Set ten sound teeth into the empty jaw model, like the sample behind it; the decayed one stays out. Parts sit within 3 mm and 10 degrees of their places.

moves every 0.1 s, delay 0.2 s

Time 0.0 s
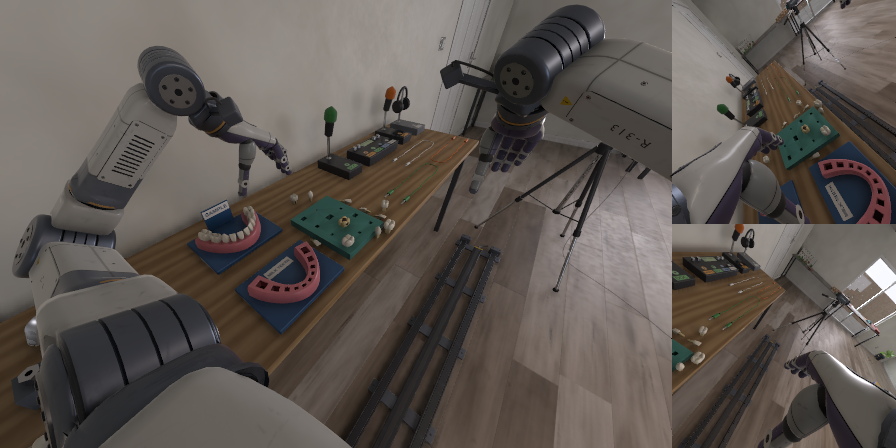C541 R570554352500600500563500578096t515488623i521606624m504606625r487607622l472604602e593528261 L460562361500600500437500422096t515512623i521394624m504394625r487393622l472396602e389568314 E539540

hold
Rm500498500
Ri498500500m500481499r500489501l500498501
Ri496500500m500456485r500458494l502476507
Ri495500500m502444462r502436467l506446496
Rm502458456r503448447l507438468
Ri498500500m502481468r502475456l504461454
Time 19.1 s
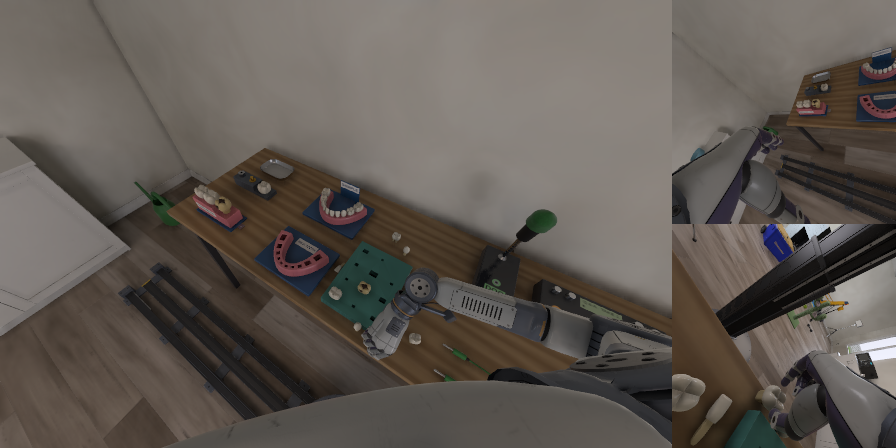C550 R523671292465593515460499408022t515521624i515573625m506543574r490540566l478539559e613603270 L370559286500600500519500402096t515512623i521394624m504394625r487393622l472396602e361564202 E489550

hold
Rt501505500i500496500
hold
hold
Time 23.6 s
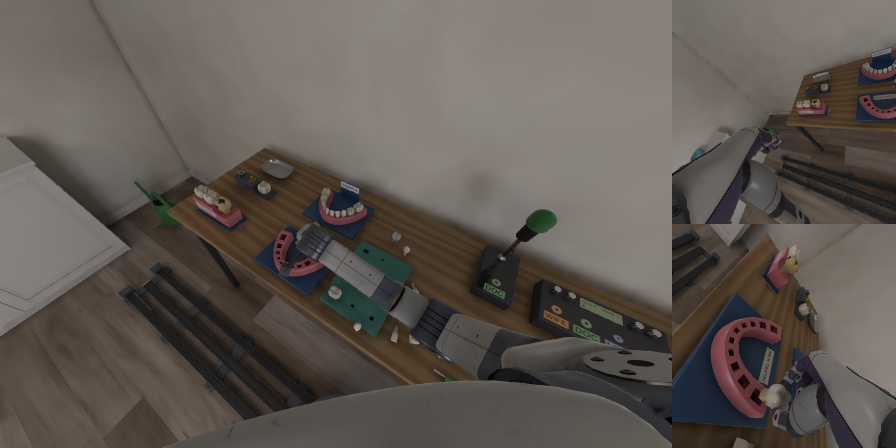C550 R482657359530593521439502579017t513525624i516568625m506546563r490543556l478542551e551624286 L370559286500600500519500402096t515512623i521394624m504394625r487393622l472396602e361564202 E489550

Rt500507499i501493499
hold
hold
R500502500500498499500
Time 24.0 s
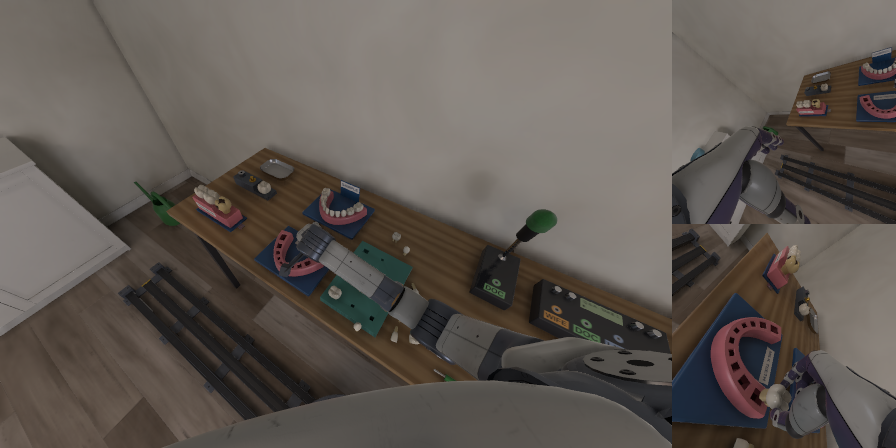C550 R482657358530593521439502579017t513525624i515568625m506545564r490543557l478542552e551624286 L370559286500600500519500402096t515512623i521394624m504394625r487393622l472396602e361564202 E489550

R499504500500496499500
R499506500
R499508500
R500510500
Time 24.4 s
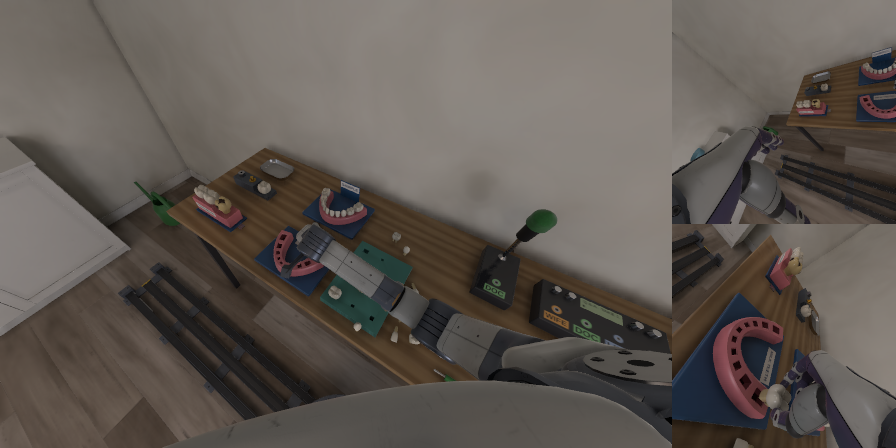C550 R482658358530593522436502577016t513525624i515568625m506545564r490543557l479542552e552624286 L370559286500600500519500402096t515512623i521394624m504394625r487393622l472396602e361564202 E489550

R500511500
R500511499
R500511499
R500509500
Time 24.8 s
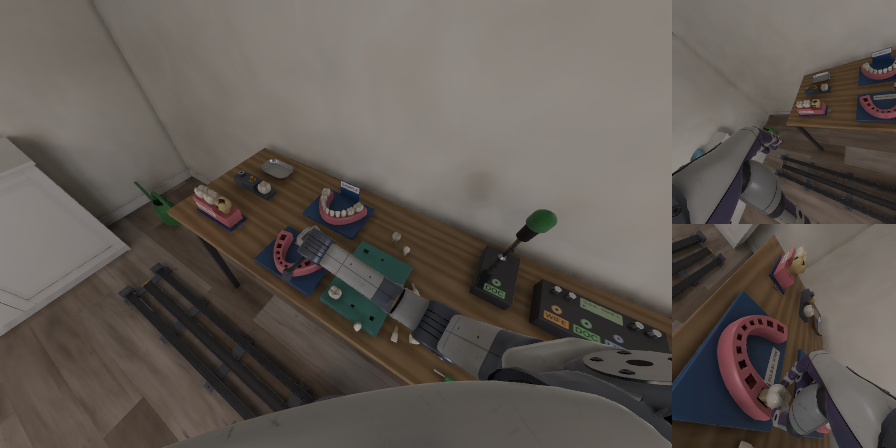C550 R482662359530593522436503577016t513525624i515568625m506545564r490543557l479542552e552624285 L370559286500600500519500402096t515512623i521394624m504394625r487393622l472396602e361564202 E489550

R500507501
R500504501
R500502500
Rt501508498i501493498
